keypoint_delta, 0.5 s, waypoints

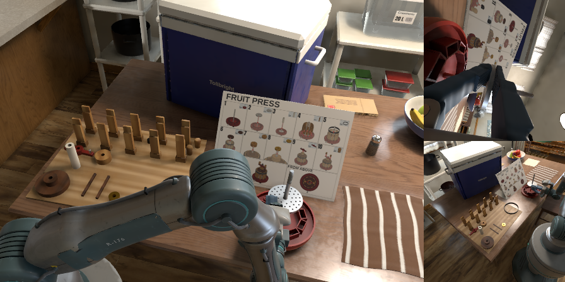R 188 810 646, 12 -1 99, 0 -100 -1, 7. Base. Camera 1706, 2 67 74, 100 -2 0

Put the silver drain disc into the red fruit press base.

R499525500500493500500507500 B500500500
